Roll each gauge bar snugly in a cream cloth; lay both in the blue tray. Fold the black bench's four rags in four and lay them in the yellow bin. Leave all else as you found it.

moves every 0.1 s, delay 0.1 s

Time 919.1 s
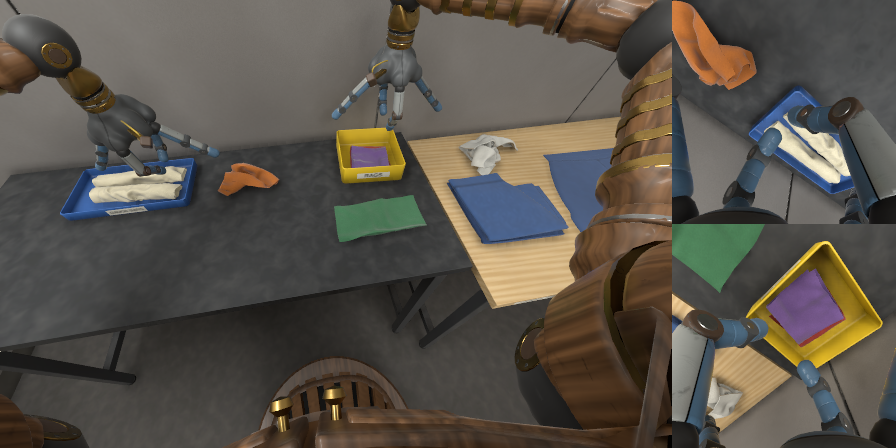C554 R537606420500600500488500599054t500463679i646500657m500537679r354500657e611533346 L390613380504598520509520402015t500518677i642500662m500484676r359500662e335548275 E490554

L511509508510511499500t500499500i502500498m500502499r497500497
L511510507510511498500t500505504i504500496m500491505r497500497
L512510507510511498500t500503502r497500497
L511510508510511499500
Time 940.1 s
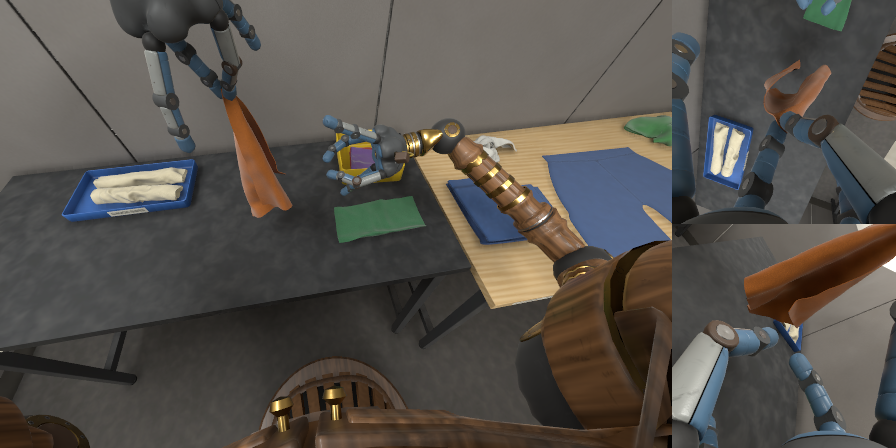C554 R497608372403517484480477595025t500478679i644500660m500522679r354500657e632627309 L453555359509597524594500466000t500507680i616500677m501493683r385500677e358517297 E490554

R492499499 L500500497500487500500e505494501
R492498497502500501500e497499505 L500499496500488500500
R493498497503500501500 L500498496500488500500
R494499498503500500500 L500499497501489500500e505496503
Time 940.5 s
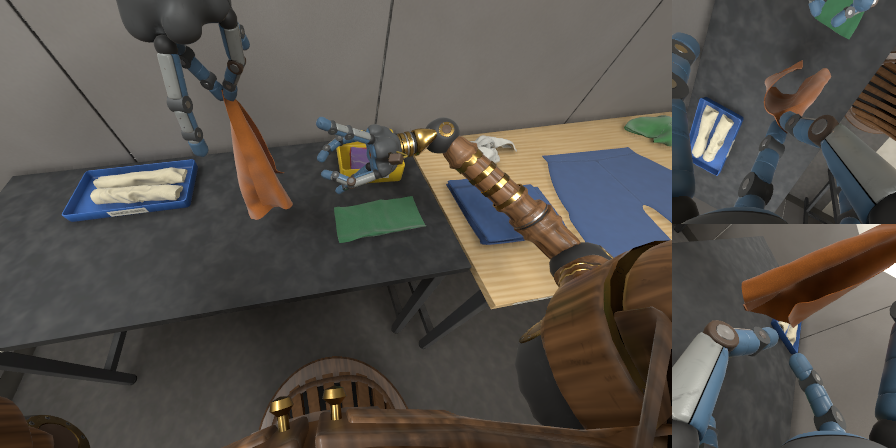C554 R493608372403517484480473594025t500478679i644500660m500522679r354500657e631626311 L453555358503597525599500488000t500507680i616500677m501493683r385500677e360514297 E490554

R495499499502500500500 L500500498501492500500e504504507
R496499499 L500500498500494500500e504507509
R497499499501500500500 L500499498500496500500e503507509
R498499499 L500499498500498500500e503505507
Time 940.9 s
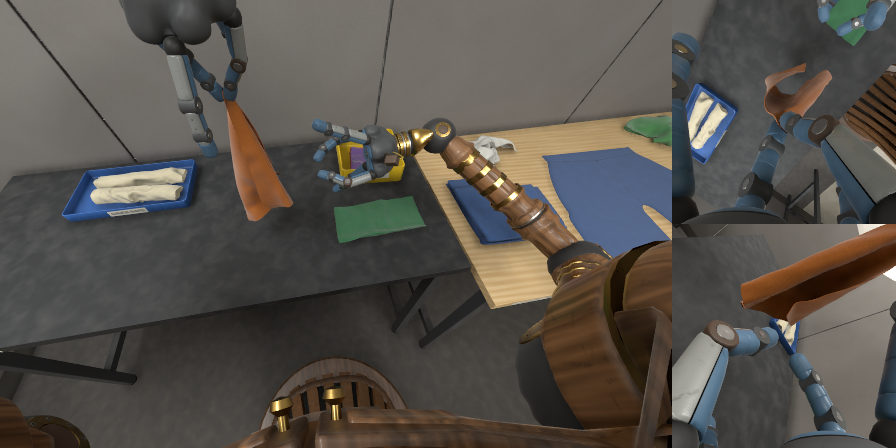C554 R492608372403518484479471594025t500478679i644500660m500522679r354500657e630626312 L453555357501597526600500498000t500507680i616500677m501493683r385500677e361515299 E490554

hold
hold
hold
hold
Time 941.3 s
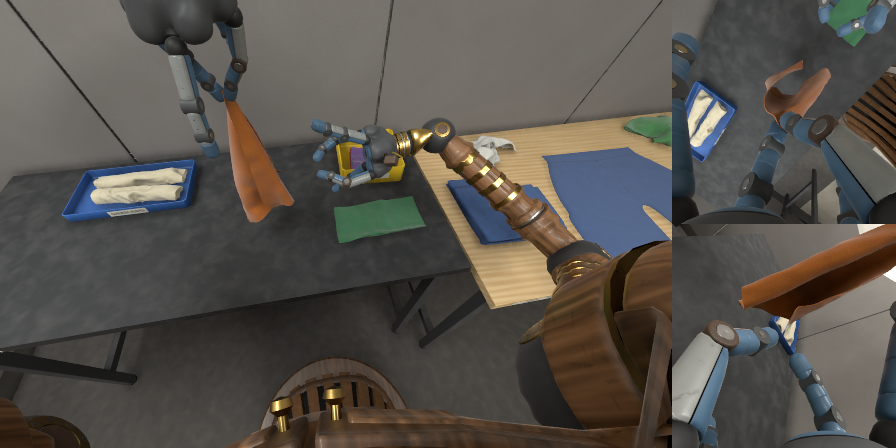C554 R491608372403518484479471593025t500478679i644500660m500522679r354500657e630626312 L454555357501597526600500499000t500507680i616500677m501493683r385500677e361516300 E490554

hold
hold
hold
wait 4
R497499499t500501500i502500498m500498499
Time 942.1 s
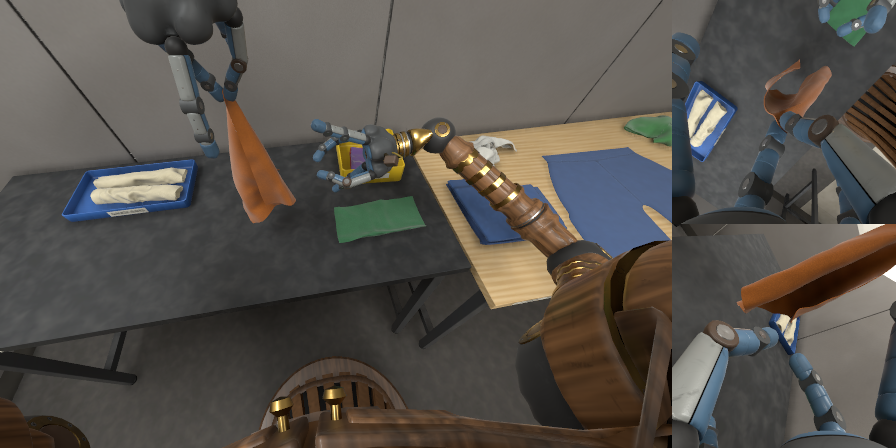C554 R491608372403518484479471593025t500478679i644500660m500522679r354500657e630626312 L454555357501597526600500499000t500507680i616500677m501493683r385500677e361516300 E490554

R494499499501499500500t500505497i501500499m500492496r503500503
R491499499502498500500t500501499i502500498m500498499r500500501
R488499499t500504498i501500499m500493497r503500503
R487499500502499500500t500507497i498500502m500489495r506500505
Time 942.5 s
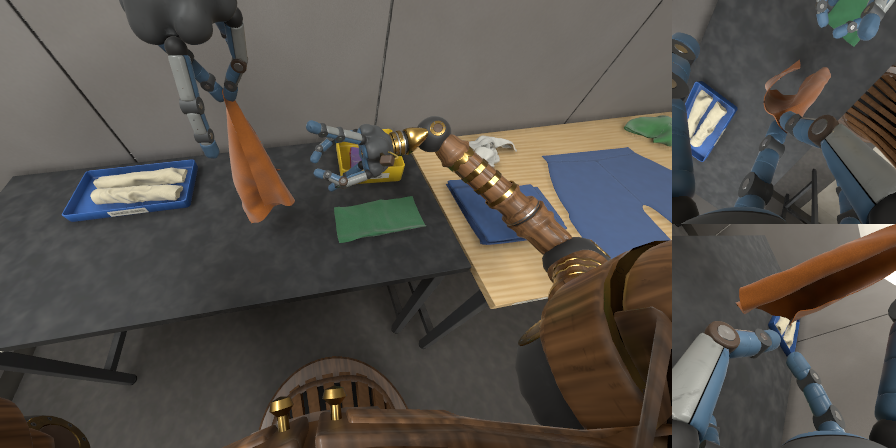C554 R489608372403518483478469592018t500480677i642500661m500518677r354500658e628626314 L454555357501597526600500499000t500507680i616500677m501493683r385500677e361516300 E490554

R486499500502498499500t500509495i494500505m500486492r509500508
R486499500502498499500t500507496i492500506m500490494r509500507
R486499499502499500500t500493504i506500494m500509505r492500493
R486499499502499500500t500495504i507500494m500507505r492500493e492496511
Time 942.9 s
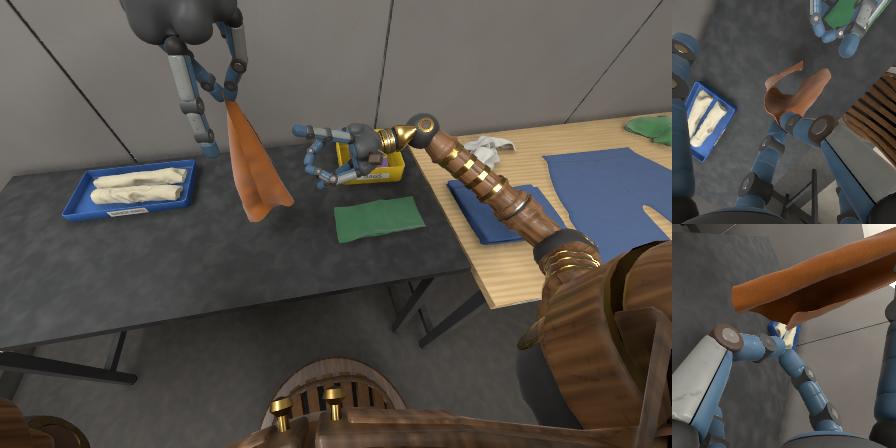C554 R482608372404519481475467591000t500488673i635500666m500506671r365500667e625625319 L454555357501597526600500499000t500507680i616500677m501493683r385500677e361516300 E490554

R486499499502498500500t500500501i499500500m500500501r498500498e492494513
R486499500502498500500t500497502i504500496m500507504r496500496e490497512
R486499500502499500500
R486500499502499499500
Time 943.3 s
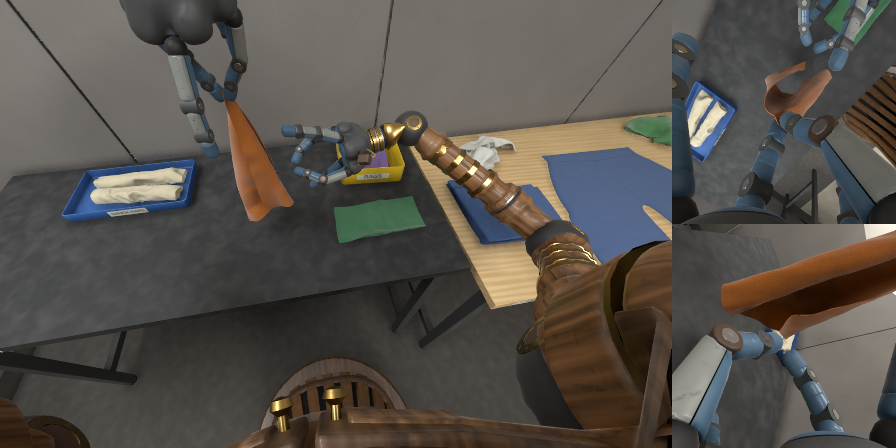C554 R476608373404520478472464589015t500482678i643500660m500516678r356500659e620623324 L454555357501597526600500499000t500507680i616500677m501493683r385500677e361516300 E490554

R486500498i503500498
R487500497501499500500
R487501496
R487501496
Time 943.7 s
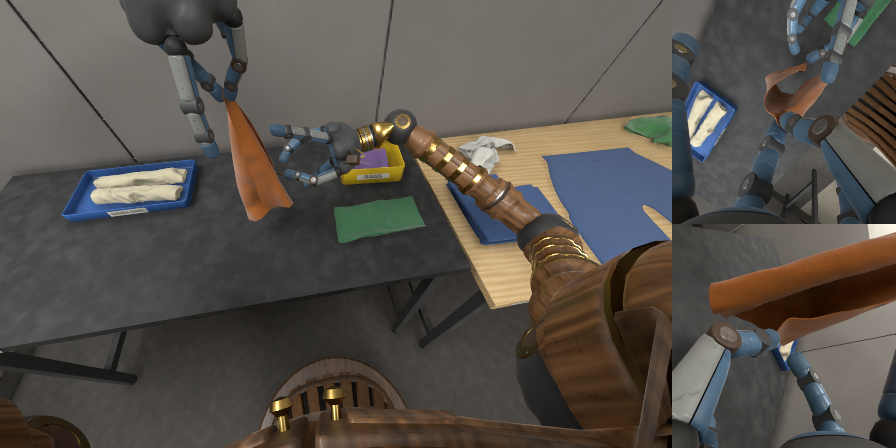C554 R470608372405521477470463588020t500480679i647500657m500519679r354500657e617623327 L454555357501597526600500499000t500507680i616500677m501493683r385500677e361516300 E490554

R487501496e494498506
R488501496
R491501497
R493500498
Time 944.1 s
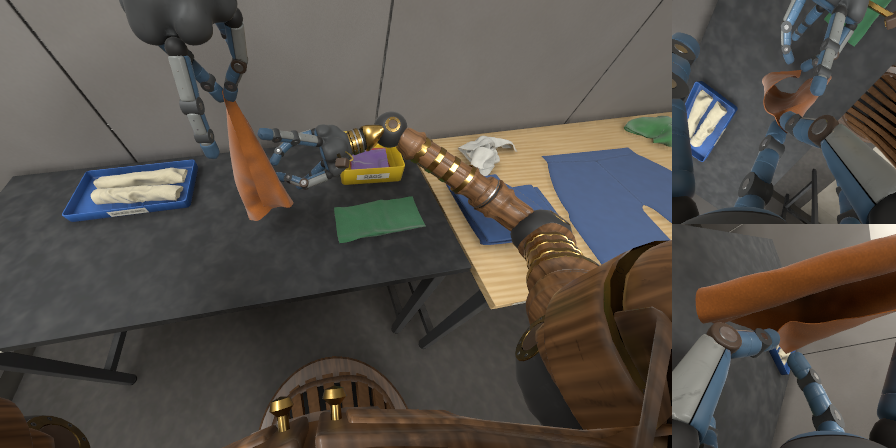C554 R465609371405521477470463588020t500480679i646500657m500519679r354500657e615622330 L454555357501597526600500499000t500507680i616500677m501493683r385500677e361516300 E490554

R496499498
R498499498
hold
hold
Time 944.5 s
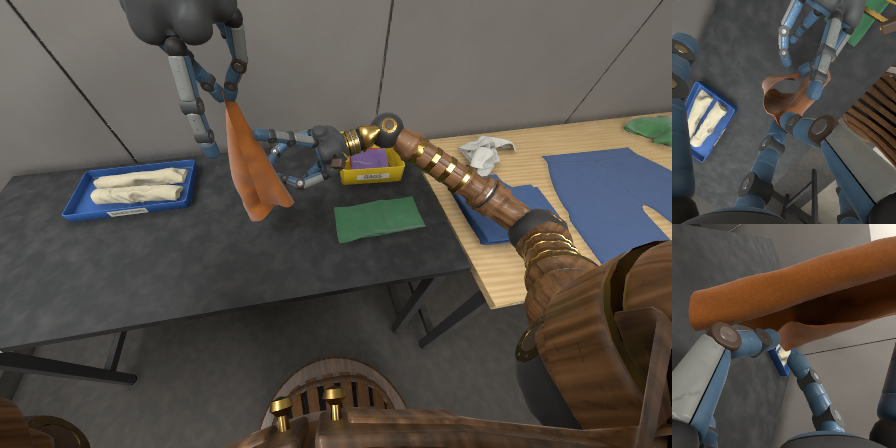C554 R463609371405521477471463588020t500480679i646500657m500519679r354500657e614623331 L454555357501597526600500499000t500507680i616500677m501493683r385500677e361516300 E490554

hold
hold
hold
hold
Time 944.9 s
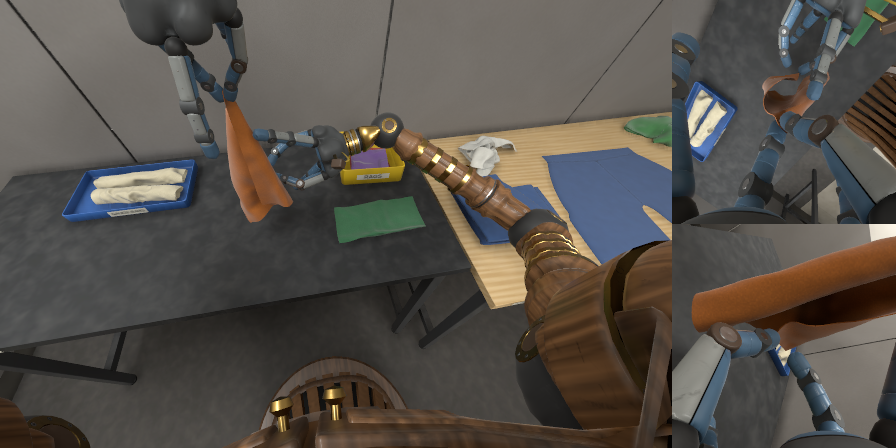C554 R463609371405521477471463588020t500480679i646500657m500519679r354500657e614623331 L454555357501597526600500499000t500507680i616500677m501493683r385500677e361516300 E490554

hold
hold
hold
hold
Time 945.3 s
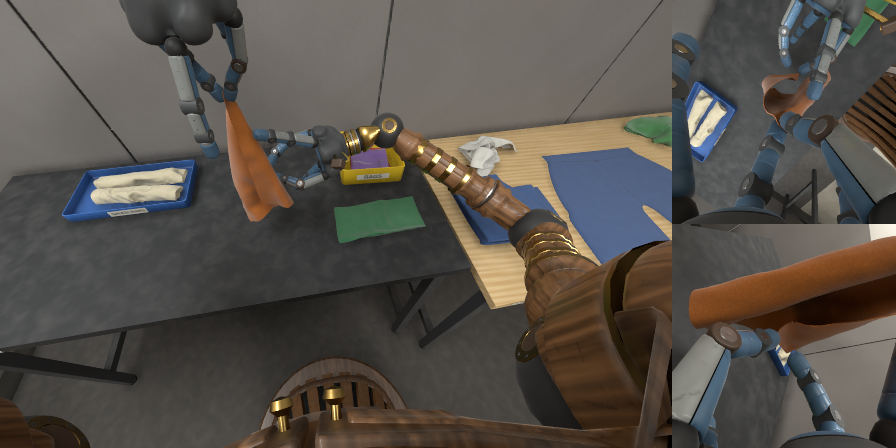C554 R463609371405521477471463588020t500480679i646500657m500519679r354500657e614623330 L454555357501597526600500499000t500507680i616500677m501493683r385500677e361516300 E490554

hold
hold
hold
hold
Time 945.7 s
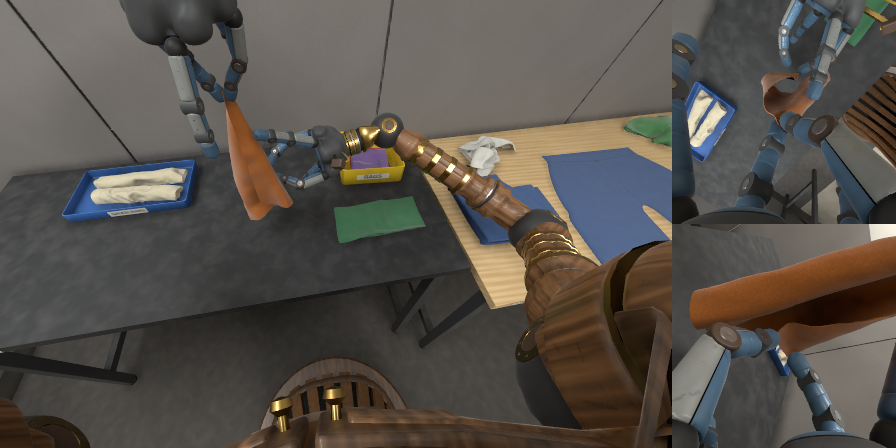C554 R463609371405521477471463588020t500480679i646500657m500519679r354500657e614623330 L454555357501597526600500499000t500507680i616500677m501493683r385500677e361516300 E490554

hold
hold
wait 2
R502500499499501501500t500496500m500505500
R503500499497502501500t500495500
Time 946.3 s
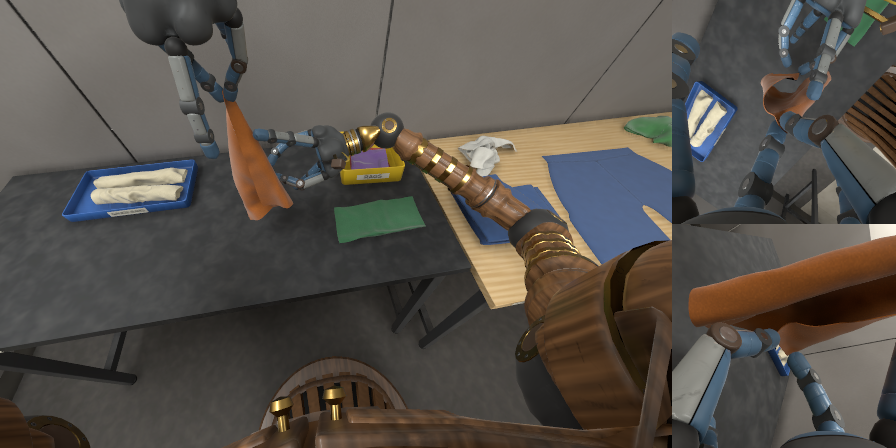C554 R463609371405521477471463588020t500480679i646500657m500520679r354500657e614623330 L454555357501597526600500499000t500507680i616500677m501493683r385500677e361516300 E490554

R505499498496502502500
R506499498495503503500
R507500499494503503500
R508501499494503503500
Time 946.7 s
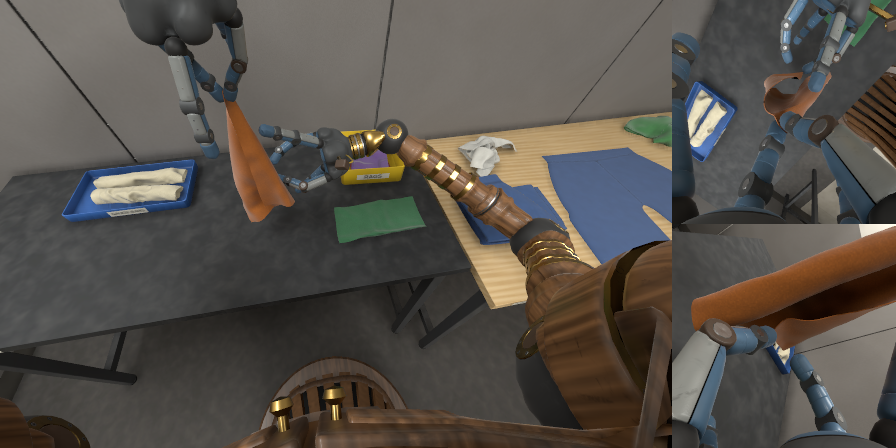C554 R466609371403516480476468592029t500475679i646500657m500524679r354500657e615626327 L454555357501597526600500499000t500507680i616500677m501493683r385500677e361516300 E490554

R508501498494503503500
R507500499493504503500
R507500499493504504500e504510488
R508500498494503504500e504510487
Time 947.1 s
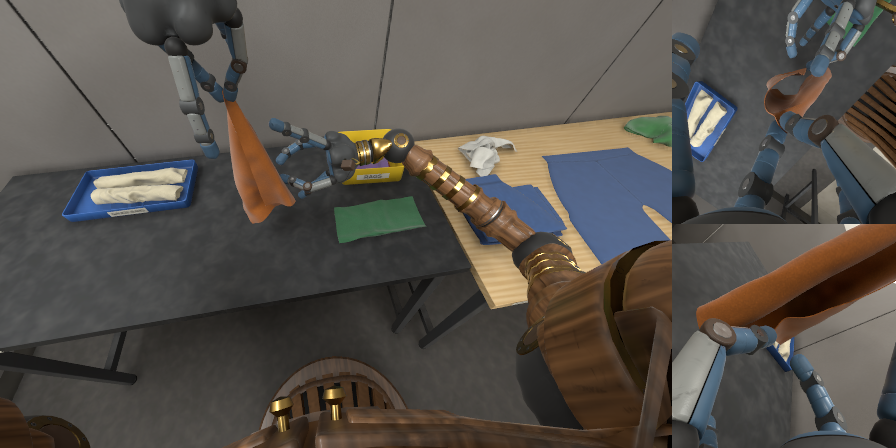C554 R469609371402509484482477596029t500475679i646500657m500524679r354500657e617631321 L454555357501597526600500499000t500507680i616500677m501493683r385500677e361516300 E490554

R508500498494503503500
R507500499494503503500
R506501499495503503500
R505500498496502502500
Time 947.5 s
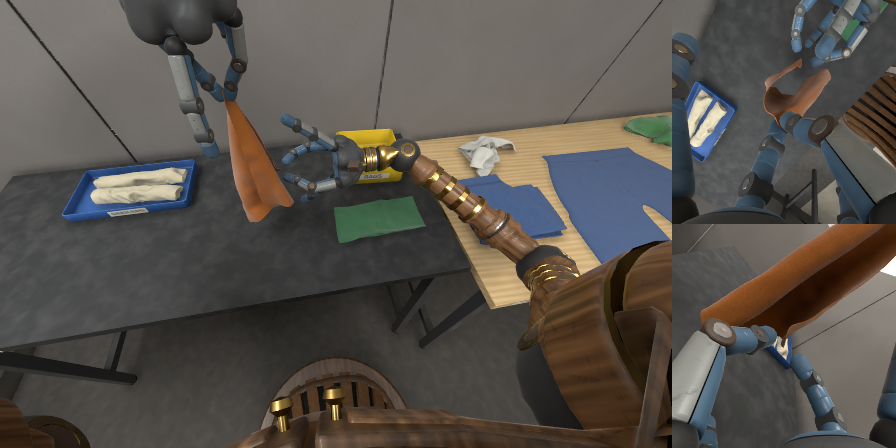C554 R472610371401503488488485598029t500475679i646500657m500524679r354500657e619635315 L454555357501597526600500499000t500507680i616500677m501493683r385500677e361516300 E490554

R504500498497501501500
R503500499498501501500
hold
hold
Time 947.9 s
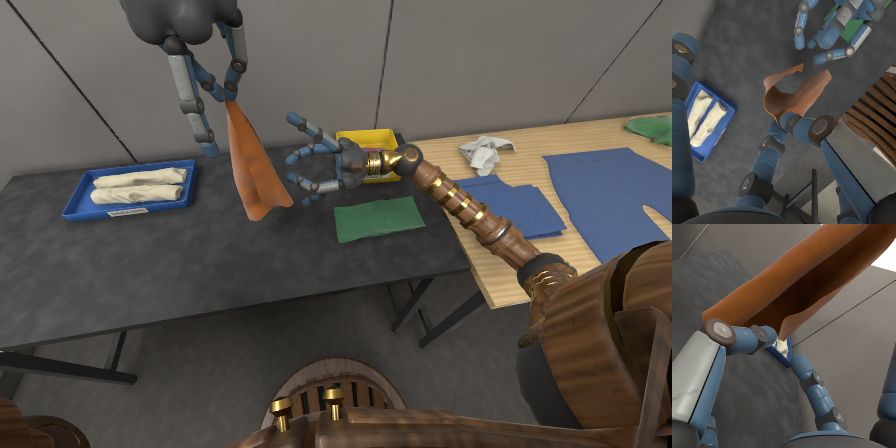C554 R474610371400500490490489599029t500475679i646500657m500524679r354500657e619638311 L454555357501597526600500499000t500507680i616500677m501493683r385500677e361516300 E490554

hold
hold
hold
hold
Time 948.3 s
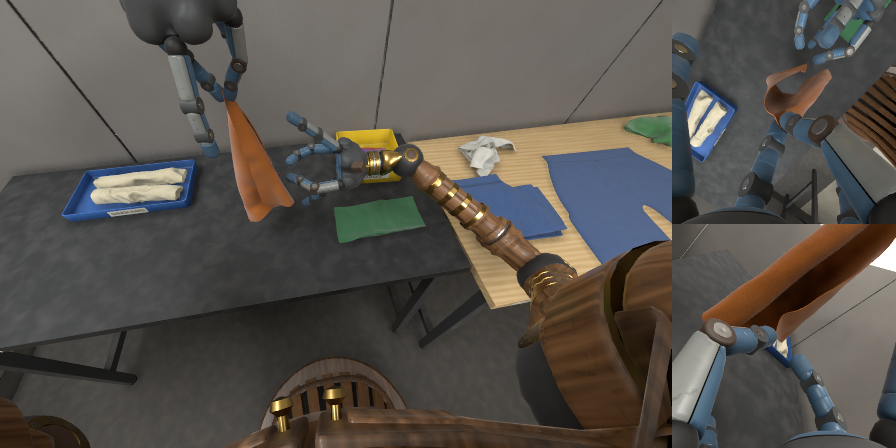C554 R474610371400500490490489599029t500475679i646500657m500524679r354500657e619638311 L454555357501597526600500499000t500507680i616500677m501493683r385500677e361516300 E490554

hold
hold
hold
hold
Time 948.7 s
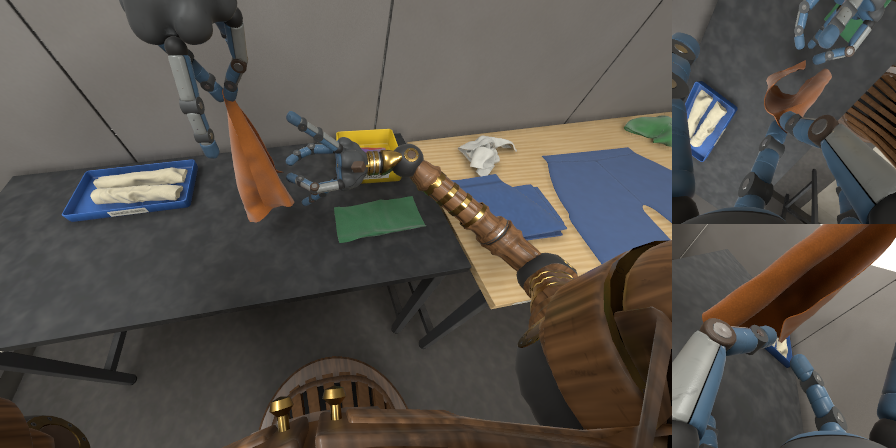C554 R474610371400500490490489599029t500475679i646500657m500524679r354500657e619638311 L454555357501597526600500499000t500507680i616500677m501493683r385500677e361516300 E490554

hold
hold
hold
hold
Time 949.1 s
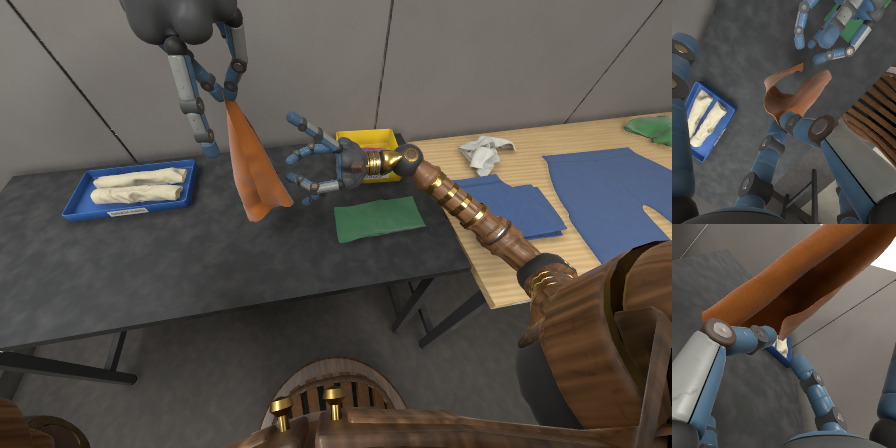C554 R474610371400500490490489599029t500475679i646500657m500524679r354500657e619638311 L454555357501597526600500499000t500507680i616500677m501493683r385500677e361516300 E490554

hold
hold
hold
hold
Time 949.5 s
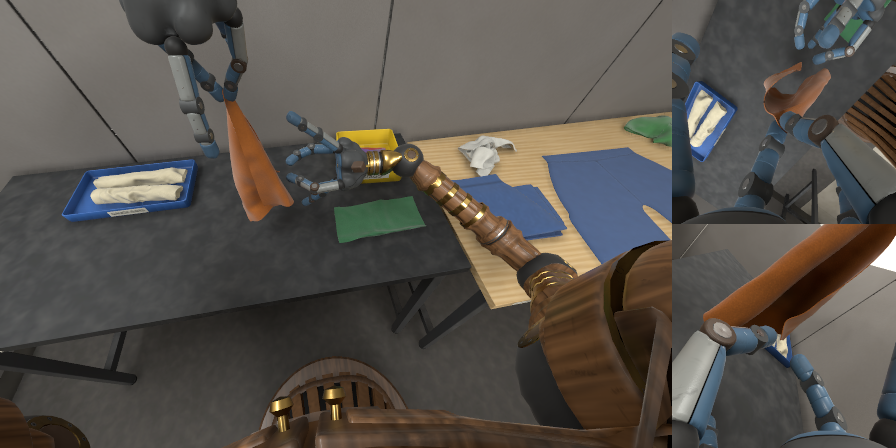C554 R474610371400500490490489599029t500475679i646500657m500524679r354500657e619638311 L454555357501597526600500499000t500507680i616500677m501493683r385500677e361516300 E490554

hold
hold
hold
hold
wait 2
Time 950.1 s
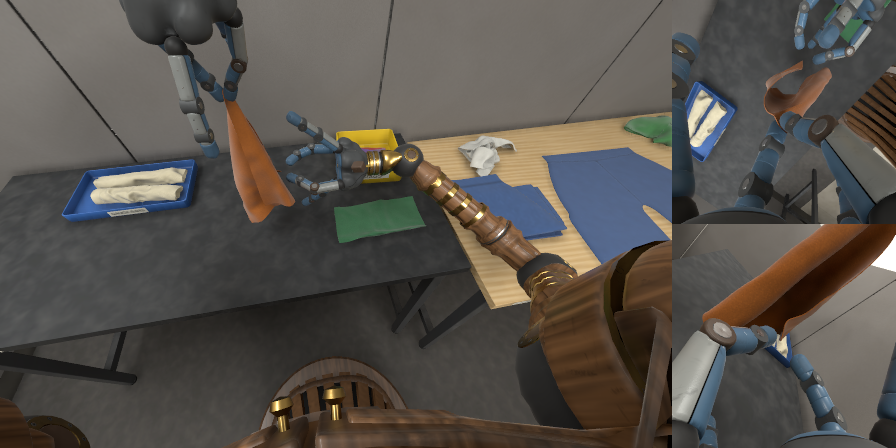C554 R474610371400500490490489599029t500475679i646500657m500524679r354500657e619638311 L454555357501597526600500499000t500507680i616500677m501493683r385500677e361516300 E490554

hold
R499499500500497500500t500501500m500499500
R499499501500494500500t500504498i498500502m500494497r502500502
R498499501500492500500t500502500i499500500m500498500r499500500
R498499502500490500500t500502499m500496498r500500501
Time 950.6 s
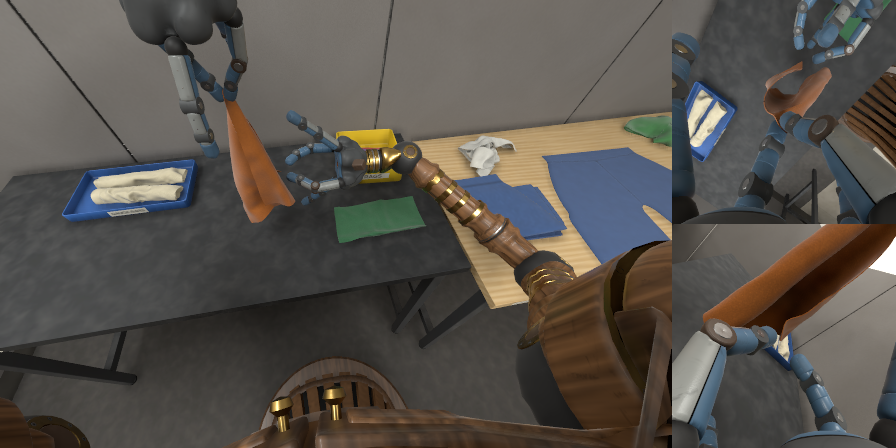C554 R474610371401500484485490598024t500478678i646500658m500521678r355500658e616637314 L454555357501597526600500499000t500507680i616500677m501493683r385500677e361516300 E490554

R497500502501488500500t500505498i497500502m500492496r505500505
R496499502501488500500t500499500i504500497m501500500r501500500
R495498501501489500500t500503499i504500497m500496499r501500500
R495499500501489501500t500506497i501500499m500492496r502500501e485489522
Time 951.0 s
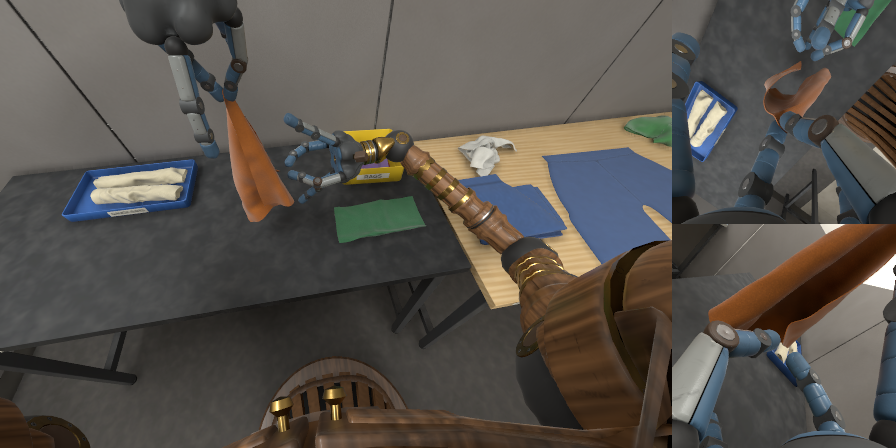C554 R473610372405500470470489595017t500480677i639500663m500517676r359500662e611635321 L454555357501597526600500499000t500507680i616500677m501493683r385500677e361516300 E490554

R495499499501492500500t500508496i494500505m500488494r505500504e487491518
R494499498500495500500t500496502i504500496m500505503r492500493e489494512
R492499496t500493504m500511506r493500494
R491500496i505500496r493500494
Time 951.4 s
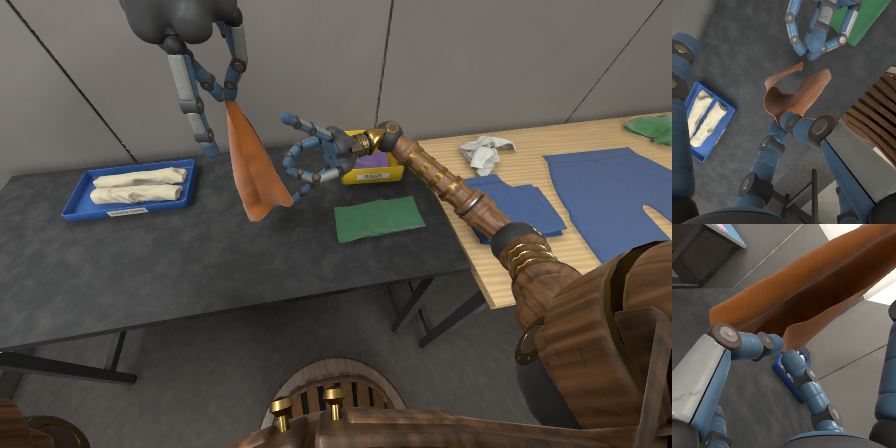C554 R470610371410500457458488590011t500482676i641500662m500513675r362500665e606632329 L454555357501597526600500499000t500507680i616500677m501493683r385500677e361516300 E490554

R491500495t500498502i505500496r495500496
R491499495500501500500i505500496
R492499496i502500498
R493499496500501500500r495500496
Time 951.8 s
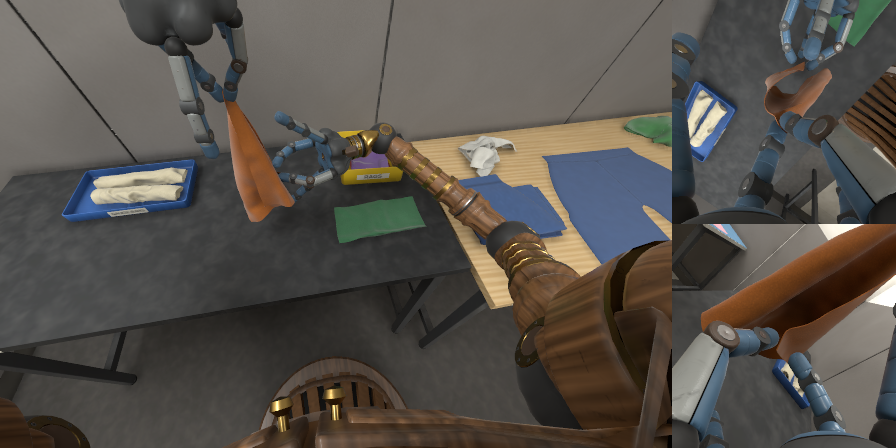C554 R466610370409500458458488590023t500478679i645500658m500521679r358500661e604632329 L454555357501597526600500499000t500507680i616500677m501493683r385500677e361516300 E490554

hold
hold
hold
hold
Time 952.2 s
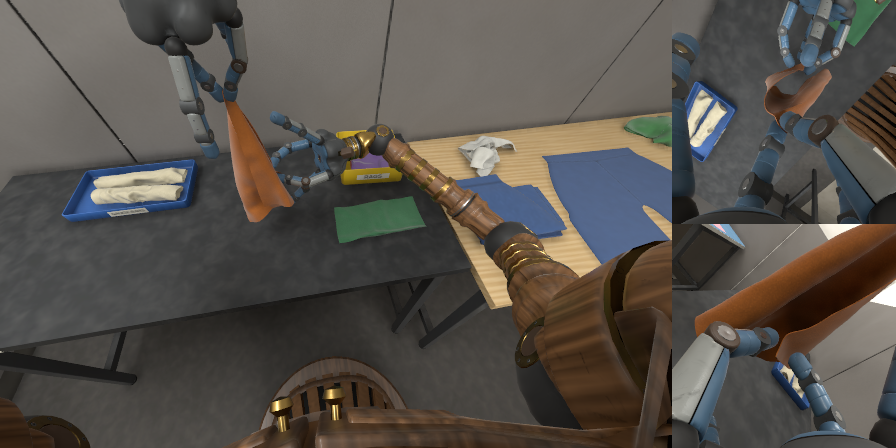C554 R465610369409500458459488590023t500478679i646500658m500521679r354500658e604633329 L454555357501597526600500499000t500507680i616500677m501493683r385500677e361516300 E490554

Rt500503500m500498500
Rt500506500m500496500
R499499499m500495500
Rt500506500m500495500
Rt500506500m500495500
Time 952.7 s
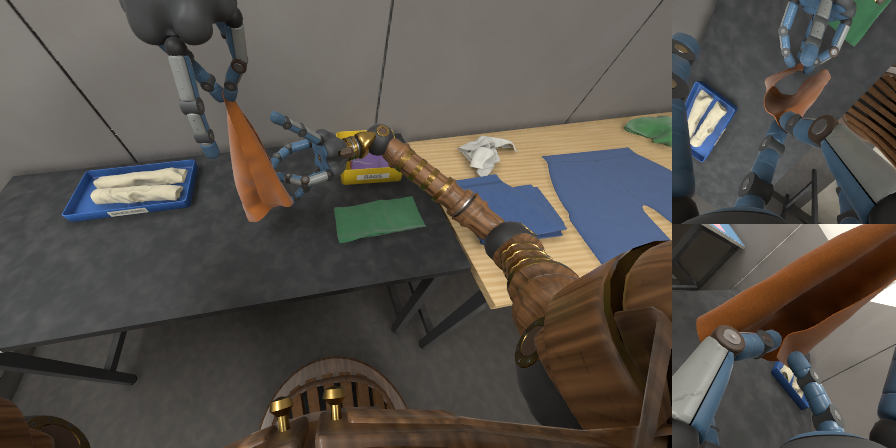C554 R465610369409500458459488590014t500484679i646500658m500517679r354500658e603633329 L454555357501597526600500499000t500507680i616500677m501493683r385500677e361516300 E490554

Rt500506500m500495500
Rt500506500m500495500
Rt500506500m500495500
Rt500506500m500494500
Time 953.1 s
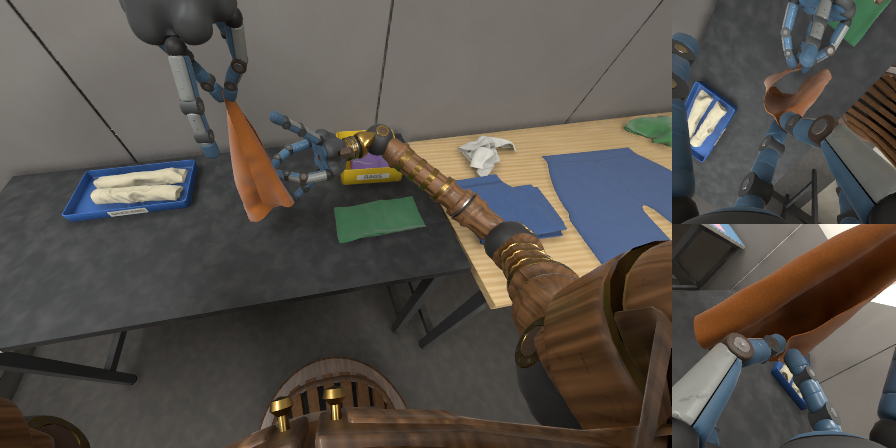C554 R465610369409500459459488590001t500491680i646500658m500512679r354500658e603633329 L454555357501597526600500499000t500507680i616500677m501493683r385500677e361516300 E490554

Rt500507500m500493500
Rm500491500
Rt500508497m500491496
Rt500513494i496500504m500485490r503500503
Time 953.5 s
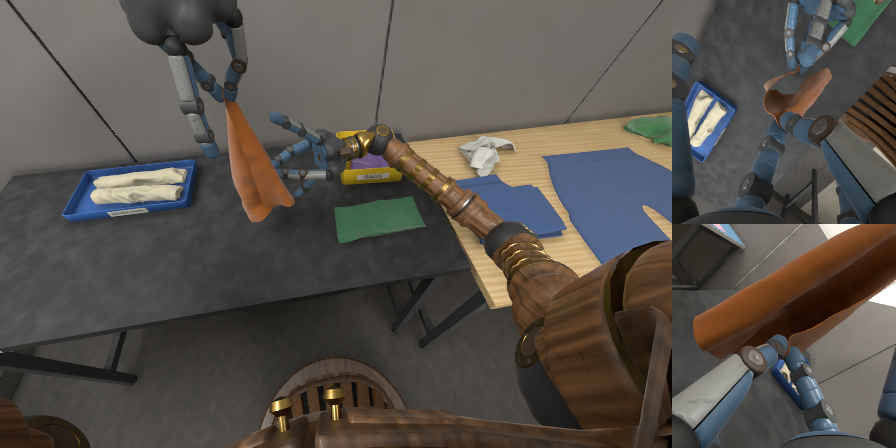C554 R465610369409500459459488590000t500493682i646500658m500512683r354500658e603633329 L454555357501597526600500499000t500507680i616500677m501493683r385500677e361516300 E490554

Rt500517491i493500506m500479486r507500506
Rt500517491i492500506m500477486r507500506
Ri492500506r508500506
R499500498i492500506r508500506
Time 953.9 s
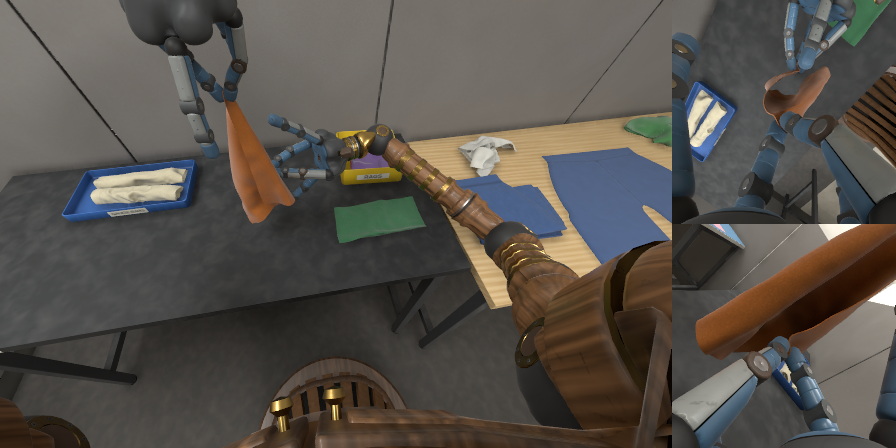C554 R465610369409500459459488590000t500495681i640500663m500513683r360500662e603633329 L454555357501597526600500499000t500507680i616500677m501493683r385500677e361516300 E490554

Ri492500505r508500506
Ri492500505r508500505
R499499499i492500505r508500505
Ri492500505r507500504
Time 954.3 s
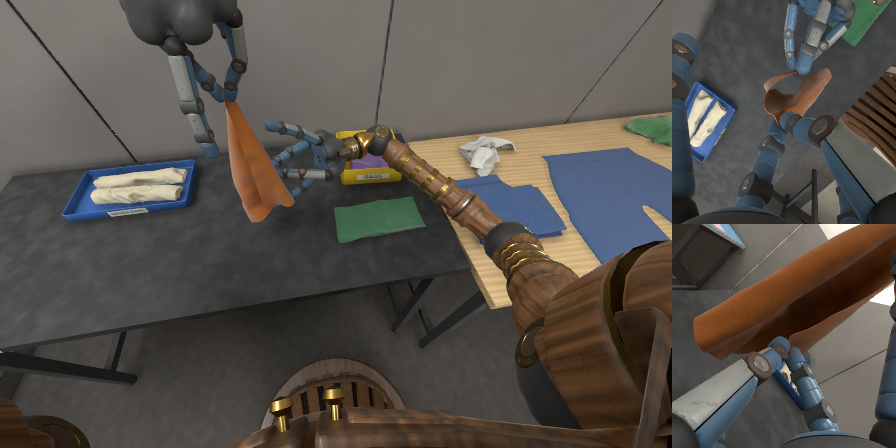C554 R464610369409500459459488590000t500495681i629500670m500513683r371500670e603633329 L454555357501597526600500499000t500507680i616500677m501493683r385500677e361516300 E490554

R499499499i491500505r507500504
Rr506500503
Ri495500502r505500502
Ri496500502r504500502
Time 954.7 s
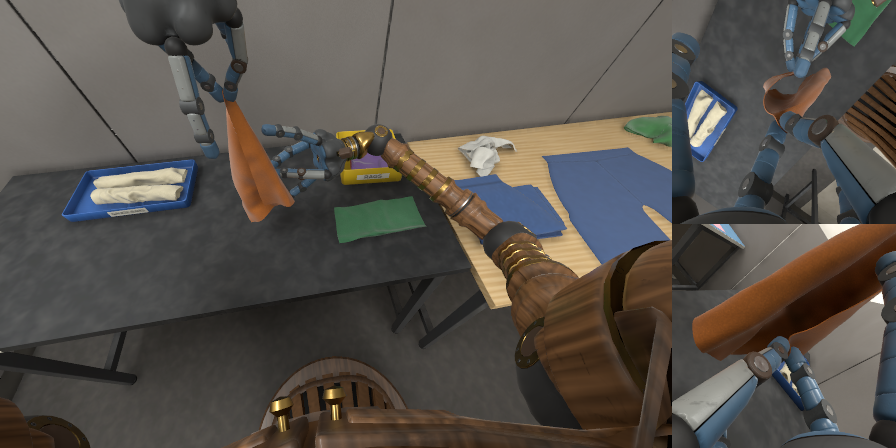C554 R464610369409500458459488590000t500495681i620500675m500513683r378500674e603633329 L454555357501597526600500499000t500507680i616500677m501493683r385500677e361516300 E490554

Ri496500501r504500502
Rr504500502
Rr503500501
R501499499500501498500 L500500499500503500500
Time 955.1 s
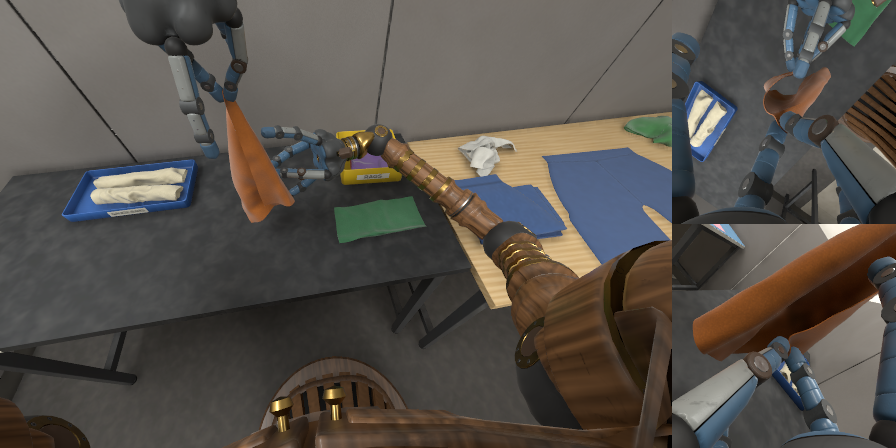C554 R464610369409500459459488590000t500495681i615500677m500513683r383500677e603633329 L454555357501597526600500499000t500507680i616500677m501493683r385500677e361516300 E490554

R503498499500501496500 L499500499500506500500
R504498498500501496500 L498500499500507500500
R504498498500501496500 L497500500500508500500
R504498499500500495500 L497501500500509500500
